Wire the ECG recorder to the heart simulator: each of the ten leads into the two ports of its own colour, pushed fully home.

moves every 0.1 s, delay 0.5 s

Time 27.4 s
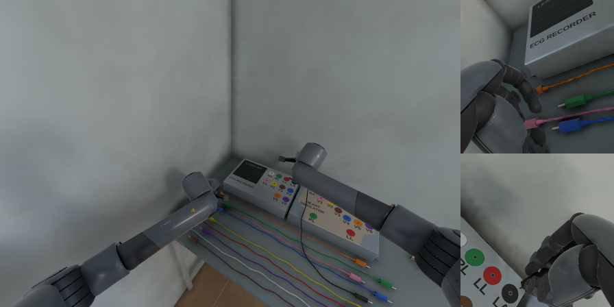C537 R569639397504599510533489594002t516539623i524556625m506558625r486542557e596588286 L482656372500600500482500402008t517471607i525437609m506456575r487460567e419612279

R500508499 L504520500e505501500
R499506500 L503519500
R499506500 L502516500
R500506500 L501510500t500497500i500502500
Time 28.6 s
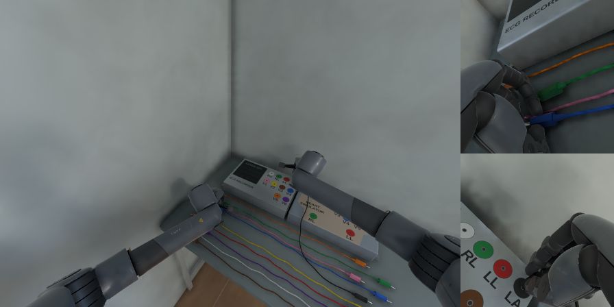C537 R569647398501599511533489594002t516539623i524556625m506558624r486542557e595592286 L486670373500600500482500402002t517467608i525441609m506456575r487460567e424614280

R502520500 Lt501496499i500505498m500500497r500500498
Lt501495498i500506498m500500497r500499498
hold
Lt501493497i500507496m500500498r500499498
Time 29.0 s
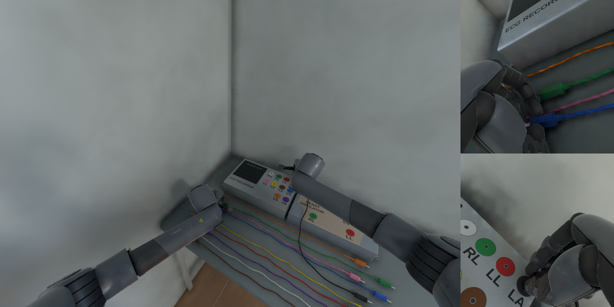C537 R569649398501599512533488594001t516539623i524556625m506557624r486542557e594593286 L486670373500600500482500402001t517467607i525443609m506456572r487460564e424614281

hold
Lt501491497i499508496m500500498r500500498
L501503504
L502504505t501490496i499510495m500500498r500500498
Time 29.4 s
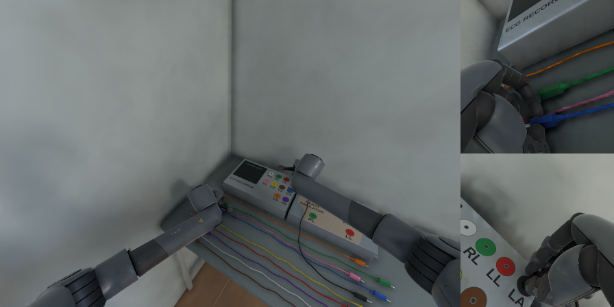C537 R569649399501599513533488594001t516539623i524556625m506557624r486542557e594593287 L486670373500600500482500402001t517467607i525443609m506456569r487459562e424614281

L502505506
Lt502489495i499511493m500499498r500499498
Li499510494m500499498r500499498
Lt502490496
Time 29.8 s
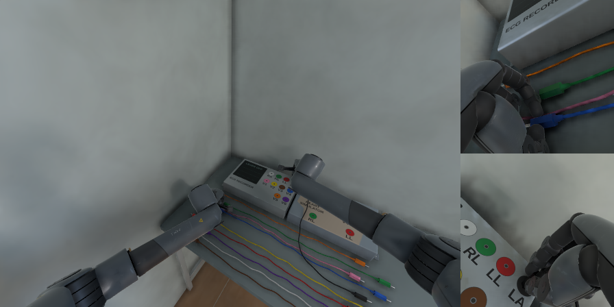C537 R569649399501599513533488593001t516539623i524556625m506557624r486542557e594593287 L486670374501600500482501402000t517466608i525443610m506456567r487459560e424614281

Lt502491496i499509495m500500499r500499499
Rt506536481i498480491m500482490 Lm500500499
R502521501t507538478i498478490m500480489 Lr500500499
Rt507539478
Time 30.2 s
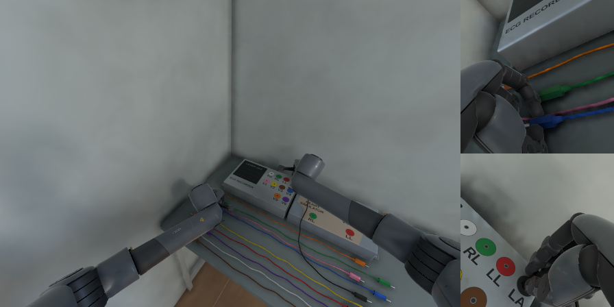C537 R569649399501599513533488593001t516539623i524556625m506557624r486542557e594593287 L486670374501600500482501402000t516466607i525444609m506455565r487458558e425614281

R502523500t507539477 Lt502492497
R503524500i498478489 Li499508496
R503525500
R503526501
hold
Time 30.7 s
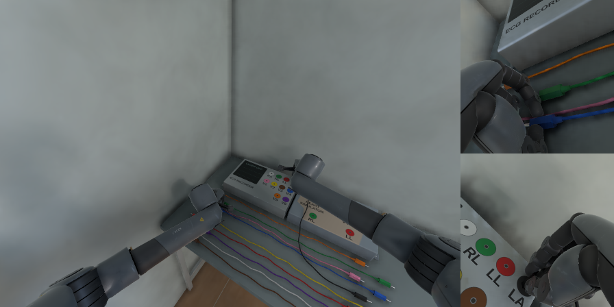C537 R569649399501599513533487593001t516539623i524556625m506557624r486542557e594593287 L486670375501600501482501402000t516466607i525444609m506455564r486457556e425614282

Lt502493497
Li499507496
hold
R503524500t507539478 L501503504t502494497
R503514500t505530485i499485493m500486493r500500502 L502496504t502494498
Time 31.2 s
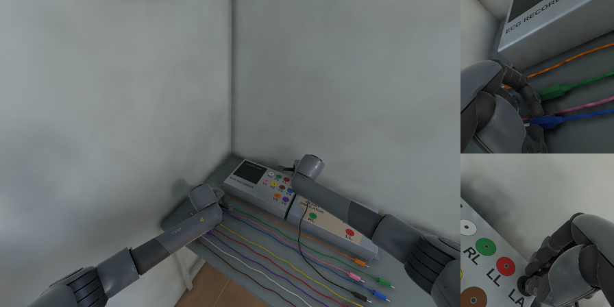C537 R569649399501599513533487593001t516539623i524556625m506557624r486542557e594593287 L486670375501600501482501402000t516466608i525443610m506455564r486457556e425614282

R503502500t502509496i500498498m500498498r500499505 L503487503
R502499500t501491501i501508500m500507500r500500507 L507475502498501499500
R503498500t501488501i501510500m500509500r500498507 L511467499496501496500
Rt501488501i501511501m500510501r500499505 L514468497493501493500
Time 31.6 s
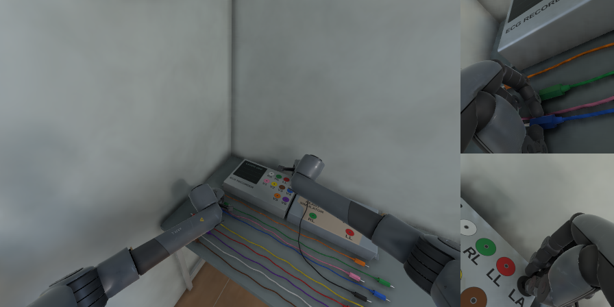C537 R569649399501599513533487593001t516539623i524556625m506557624r486542557e594593287 L486670374501600500482500402000t516466608i525444610m506455564r486457556e425614282

R501496499t500493500i501506500m500505500r500499503 L514475497491502491500
R499488499t500498500i500501500m500501500e505493500 L513479498490502490500
R497478497t500501500m500499500e509489500 L512483498490502491500
R491468491i500498500 L512485498490502491500i499506497
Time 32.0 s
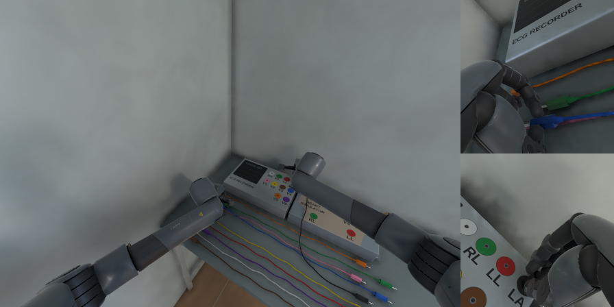C537 R569648397501599511534490594018t517530623i525564624m506565624r487541564e594592284 L489658372504600496481497402000t516466608i525444610m506455564r486457556e423612281

R485461483500500501500 L512486498490502490500
R479462476503500504500 L512486498490502490500
R476467472506499507500 L512488497490502490500t502495498
R476475471508499510500 L513489497490502490500i500506497
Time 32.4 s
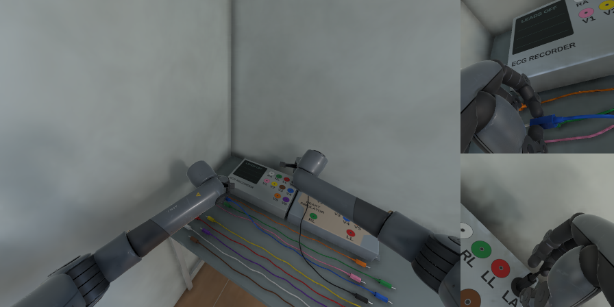C538 R569643396501599511533490594024t517526623i525567625m506567624r487540566e597590284 L494650371516597483478487403000t516466608i525444610m506455564r486457556e425609285

R477480472510498513500 L513489498490502491500i500505497r500500501
R479485473511498514500e516507472 L514488498491502491500t502496498m500500501
R480488475511498514500 L516488497491502490500t501496498
R479491476511498514500 L521487495490501490500m500500502r500501501
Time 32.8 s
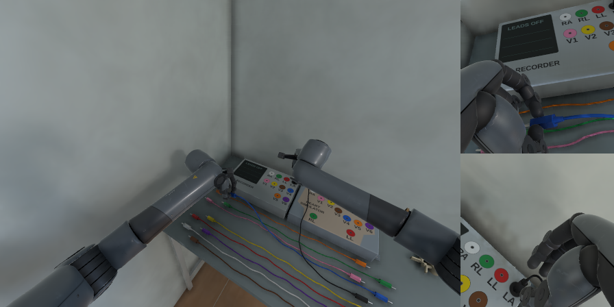C537 R561627387495599516534487593023t517527623i525566624m506567624r487540566e604588279 L500644370530590468472477407000t516466608i525443610m506455564r486457556e428607288

R479492476511498514500 L525485494491501491500t501495498
R478493475512498514500 L522487495494501494500t501494498i499506497m500501500
R476494474512498514500 L516491496497501497500i499506496m500500499r500499499
R471496471511498513500e492526471 L510495497m500500498
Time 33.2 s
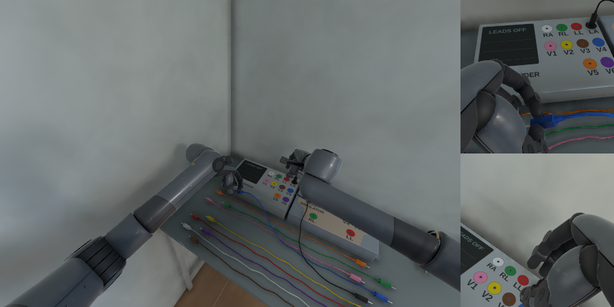C537 R551619376476592531535478591023t517527623i525566624m506567624r487540566e610591268 L507639368541580455465468412001t517467608i525444610m506455564r486457557e432605292

R467497470509499512500e487527474
R470501477506499508500
R477504487503499504500 L499500500
R487505495
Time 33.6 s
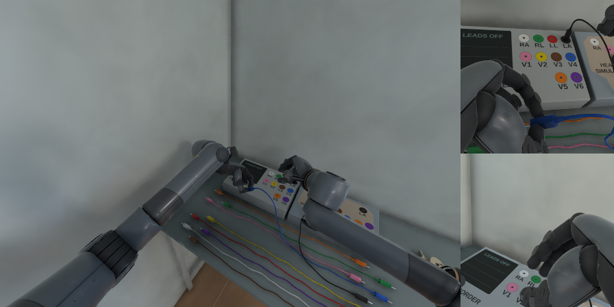C537 R541615366457579545538470588023t517527623i525566624m506567624r487540566e610600255 L516633366547570447461463416000t516466608i525444610m506456565r487458558e437603294

hold
hold
R500500500
hold
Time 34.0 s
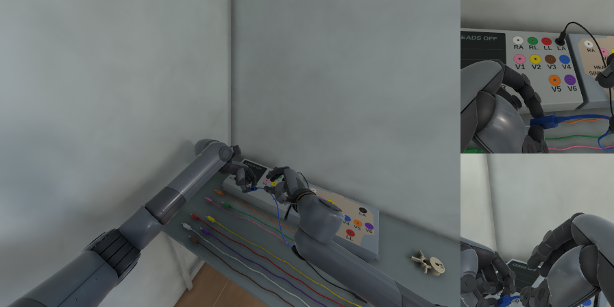C537 R528615356448568552541467585023t517527623i525566624m506567624r487540566e605609247 L518633366547570447461463416000t516466608i525444610m506455564r486457557e438603294

hold
hold
L500498498
L500498497
hold
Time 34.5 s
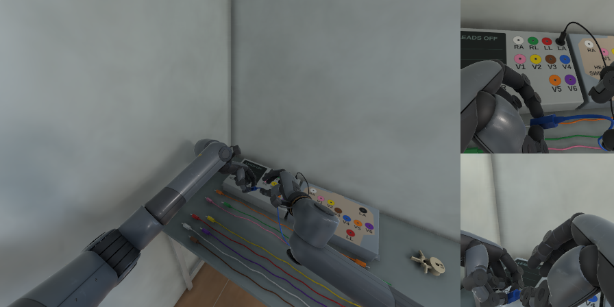C537 R527615356448568551540467585023t517527623i525566624m506567624r487540566e604610247 L517633366547570447461463416000t516466608i525444610m506455564r486457557e438603294

hold
L499500500
hold
R499502501501500501500
R496508503501500503500
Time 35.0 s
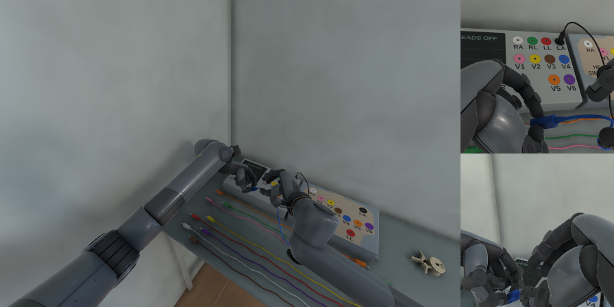C537 R527615356448568551540467585023t517527623i525566624m506567624r487540566e604610247 L517632365547570447461463416000t516466608i525444610m506455564r486457557e437604294

R494514504501501504500
R492517506501501504500
R490516507501501503500
R489515508e488508505
R490514508500500501500t500504500i500496500m500496500
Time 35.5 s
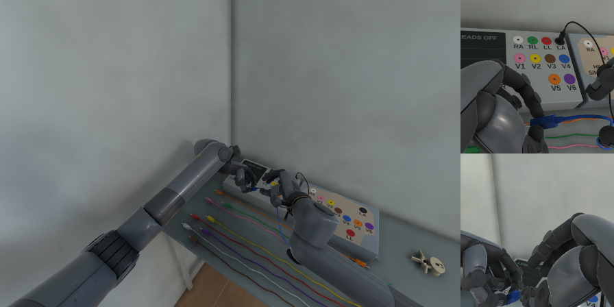C537 R527617357446566552541467585023t517527623i525566624m506567624r487540566e603611247 L517632365547570447461463416000t516466608i525444610m506455564r486457557e437604294

R493509506
R496505503t500504500i500495500m500496500
Rt500504500i500495500m500496500
Rt500504500i500495500m500496500
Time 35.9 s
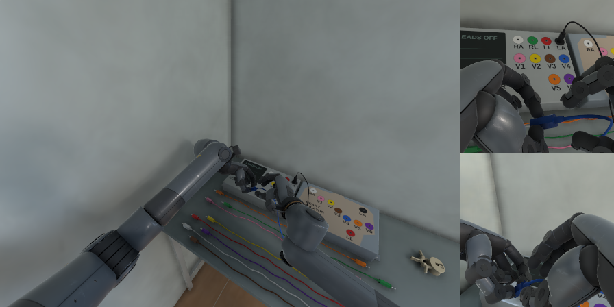C537 R523624360444564553544468584023t517527623i525566624m506567624r487540566e597616247 L517632365547570447461463416000t516466608i525444610m506455564r486457557e437604294

Rt500504500i500501500m500496500
Rt500501500i500498500m500499500
Rt501513495i499491497m500494497r500500499 L500499500
Rt502519493i499487496m500491496r500500497
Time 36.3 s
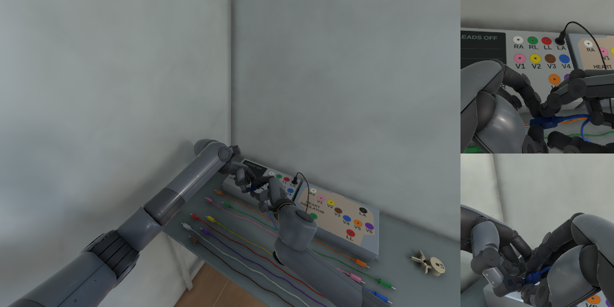C537 R520626362444563553544468584014t517531623i525562625m506562624r487540566e594618248 L517632365547570447461463416000t516466608i525444610m506455564r486457557e437604293

Rt502519493i499488496
Rt503522491i499487495m500490496r500500497 Lt501496498i500504498
R501499499t503525489i499485494m500489495r500500497 L501499499t500499500i500501500
Rt504526488i499484494m500488494 L501498499t500501500i500499500
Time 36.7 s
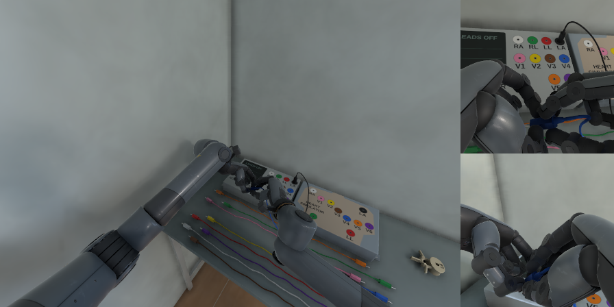C537 R520626362444563553544468584008t517535623i525560625m506559624r487540566e594618248 L517632365547570447461463416000t516466608i525444610m506455564r486457557e437604293

R501499499t504526488r500500497 Lt500502500i500498500
Lt500503500i500498500
R500499500t504527488i499483493m500487494r500501497 L499500501t500503500i500497500
L497499503t501506500i501493499m500501505r500501504
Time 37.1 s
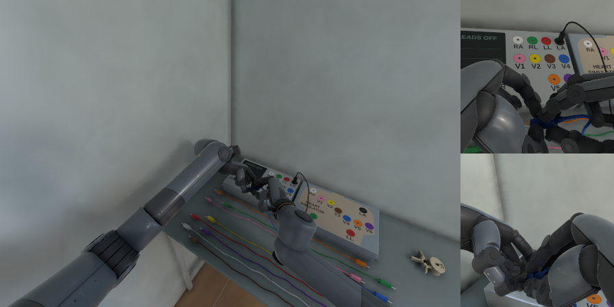C537 R521626361444563553544468584002t517538622i524558625m506557624r487540562e595618248 L517632365547570447461463416001t516466608i525443610m506455564r486457557e437604293

L494497506t501504500m500500506r500501505
Rt504527487r500501499 L491495508t501502500m500500506r500501505
L490495509m500500506r500501505
L492496508m500500505r500501504
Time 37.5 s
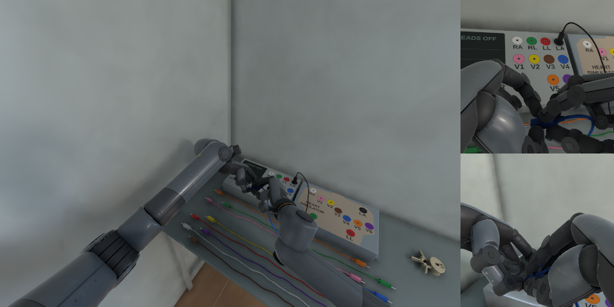C537 R521626361444563553544468584002t517539622i524558625m506557624r487541559e595617248 L517632365547570447461463416005t516469608i525441610m506455564r486457557e437604294

L496497504r500501503
L499499501m500500502r500501502
Lr500500501
L500500500
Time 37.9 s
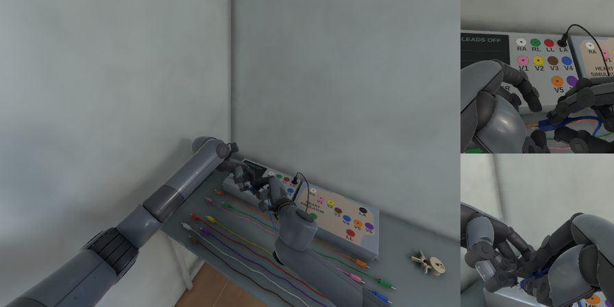C537 R521626361444563553544468584002t517539623i524558625m506556624r487542557e595617248 L514630368547570447461463416011t517473608i526435609m506456571r487459563e437602295

R504498501499500499500t503526488r500501499 L496501498t500499499i500501499
R514494503498500497500t503525489i499484494m500488494 L486504492501499501500t501494498i500505498m500500499r500500499
R524491507496501494500t503524490 L475508486504499504500t500499500i500501500m500501500r500500501e474512485
R528492512492501489500t503523490i499485494 L466511480508499508500t501494498i500506498m500500498r500500499
R527494515490501485500 L462512478511498511500t500502501i500500501m500500501r500500501
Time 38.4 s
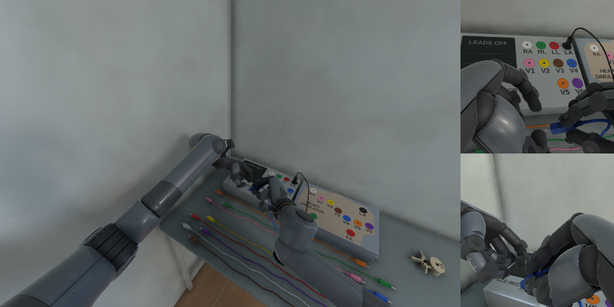C537 R521626361444563553544468584002t517539622i524558625m506556624r487542557e595617248 L513630369547570447461463416011t517473608i526435609m506456575r487460566e437601296

R524497515489502483500t504526488i499484493 L465512479512497513500t500502501i500498501
R522499515489502483500t504529486i499482492m500486492e510473529 L470511481513498513500m500500501
R520499515489502484500t505532484i498481492m500484492 L473510482513498513500
R520500514488502484500 L474510482513498514500
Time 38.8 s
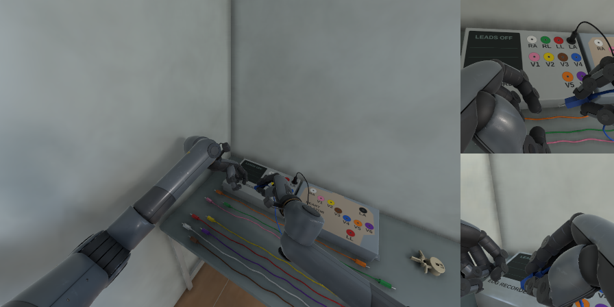C537 R530623364450572549541470586002t517538623i524557625m506556624r486543556e602611252 L503633364543577452464466413005t518469607i525438608m506457574r487460566e427606290

R520501514488502484500t505531484 L474511483513498514500
R521503516489502484500 L472513482513498513500
R522506518489502484500 L469515480513497513500
R524512520490501485500 L466518478512497512500
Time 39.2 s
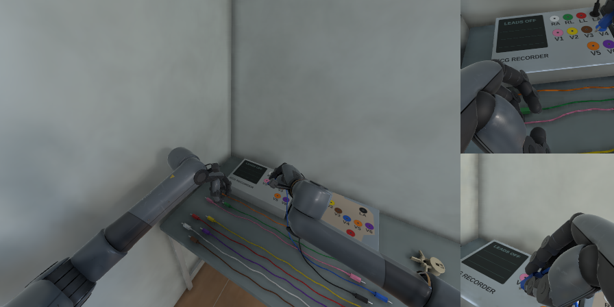C537 R540623370471588537537475590002t517538623i524557625m506556624r486543556e606599264 L489638356529591470473478406008t518471608i525436609m506456575r487460567e414610278

R529522523493501489500 L462523478509498509500
R528529521497501494500t504528487i499482492m500486492 L465526480506499506500
R518529512499500498500t504530484i498481491m500485491 L475523486
R509521505e499503499 L487518493500500501500
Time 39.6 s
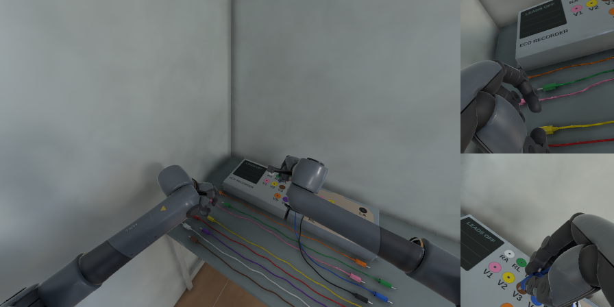C537 R549625376491597523534481592001t517539623i524557625m506556624r486543556e604592275 L478643350512599488479491403008t518471608i525436609m506456575r487460567e404612265

R503511501t504529486i499482492m500485492 L495509497
Rt503523490i499486494m500489494
Rt503522491i499486495 L500500500
hold
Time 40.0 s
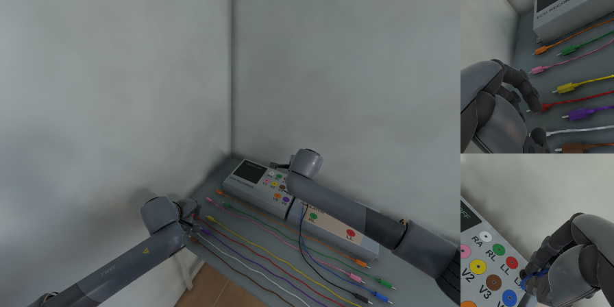C537 R561636385505599514533485593001t517539623i524557625m506556624r486543556e601592279 L462654341500600501482501402008t518471608i525436609m506456575r487460567e396611250

L500500500
R500500500
R500505501499500501500 L502504500
R500510501498500501500 L504510500
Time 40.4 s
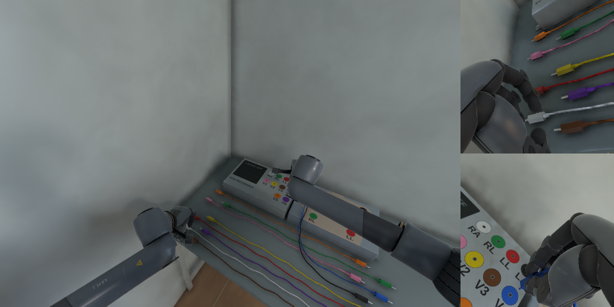C537 R561639385505599514533485593002t517538623i524557625m506556624r486543556e601592278 L460656340500600500482500402008t518471608i525436609m506456575r487460567e395611249

R500511501 L506516499
R500509500 L506519499e506505500
R500507500 L506520499500499500500e506505500
R500506500 L504520500
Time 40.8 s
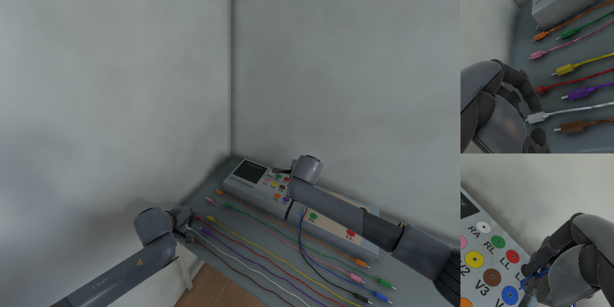C537 R561640385504599514533486593002t517538623i524557625m506556624r486543556e601593278 L460657340500600500482500402008t518471608i525436609m506456575r487460567e395612249

R500506500 L503516500
R500506499 L501511500t500497500i500501500
R501507499t503524490i499485494 L500506500t500494500i500505500
R501509500t504527487i499484493m500487493
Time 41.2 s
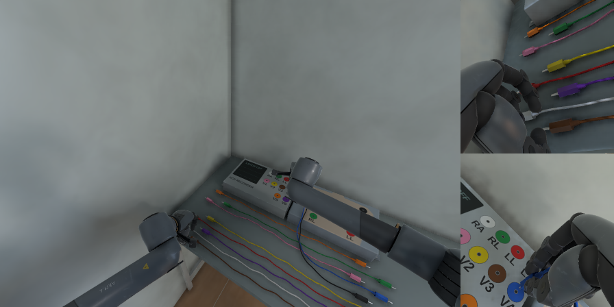C537 R561644385504599512533487594002t517538623i524557625m506556624r486543556e600594279 L463664340500600500482500402008t518471608i525436609m506456575r487460567e398614249

R501511500t504530485i499482492m500486492 L500501500i500505500
R501512500t505532484i498481491m500485492 Lt500502499i500501499
R501514499 L501501500t500499498i499504498m500500499r500500498
R502517499 L501501501i500504498m500500498
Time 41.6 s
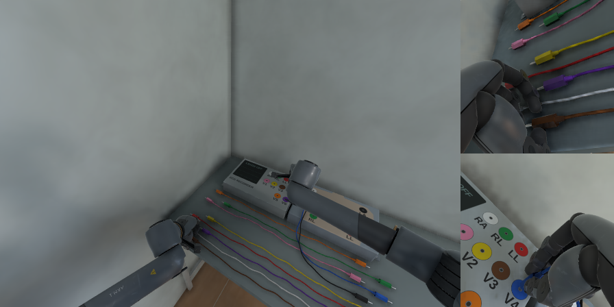C537 R561646385504599513533487594002t517538623i524557625m506556624r486543556e599595279 L464670340500600500483500402005t518469608i525438609m506456575r487460567e400615248

R501519500 L500501502m500500497r500500498
R501519501 L500501502t501497499i500504499r500500498
R502519500 Lt501496499m500500498
R502519500498500501500 Lt501495499i500505498r500500498
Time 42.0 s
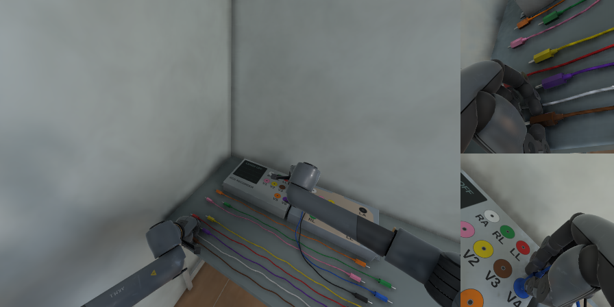C537 R562647386504599514533486593001t517539623i524557625m506556624r486543556e599596279 L464670340500600500483500402002t517467607i525441608m506456575r487460567e400616249

Lt501494498i500506497m500500498
Lt501493498
Lt501493497i500507496r500499499
Lt501492497i499508496m500500499
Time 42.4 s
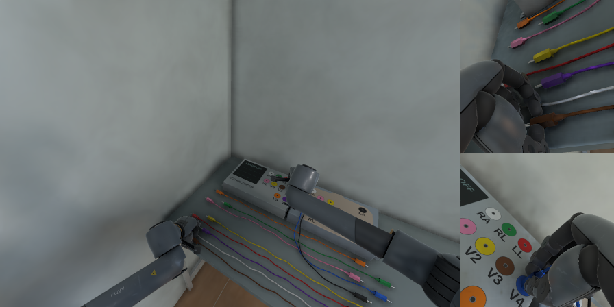C537 R562649387504599514533485593001t517539623i524557625m506556624r486543556e598597280 L464670340500600500483500402001t517467607i525442609m506456572r487460564e400616250

Li499509495
L501502505t501491496m500500499r500500499
L501503506t501490496i499510495m500500499
Lt502489495i499510494m500500499r500500498
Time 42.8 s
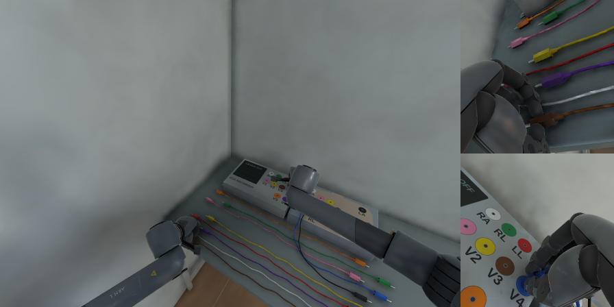C537 R562649387503599515533485593001t517539623i524557625m506556624r486543556e599597279 L464670340500600500483500402000t517466607i525442609m506456570r487460563e400616250

Li499511494m500500498
Lt502488495i499512493
Lm500499498r500499499
Ri498481492 L501502503t503487494i499513492m500499498r500499498
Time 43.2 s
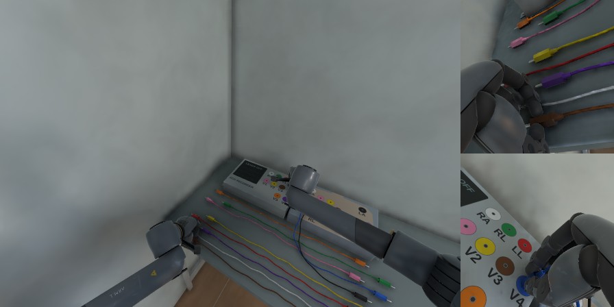C537 R562649387504599515533485593001t517539623i524557625m506556624r486543556e599597279 L464670341500600500483500402000t517466607i525443609m506456569r487459561e400616250

R501511501t503524489i499486494m500489494r500499502 L503494504t503486494
R501502500t501507497i500497498m500500499r500498506 L506482505t503487494m500500498r500500498
R501499501t500492501i501507500m500508501 L513471509499501499500t503488495i499512493
R502498501t500488501i501509500m500510501r500498507 L522464512497501497500t503490495i499511494r500499499
